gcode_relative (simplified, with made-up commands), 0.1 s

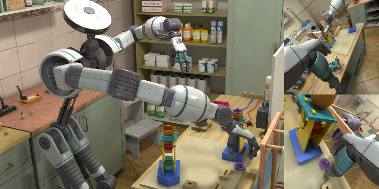R 909 -95 928, 0 0 -100, 85 53 0, 60, tips 21 18 153, 30 98 154, 5 98 154. L 470 362 1195, 0 0 -100, -72 70 -1, 119, tips 22 14 152, 30 -130 154, 6 -130 154. Camera 1132 -1714 1784, -38 87 -33, 92 38 -4

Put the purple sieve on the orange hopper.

T1 G91 G1 X-0.1 Y0.1 Z-3.4 A0.0 B0.0 C0.0 S52.0
T1 M100 (index) 0.0 -2.0 0.0
T1 M100 (middle) 0.0 -2.1 0.0
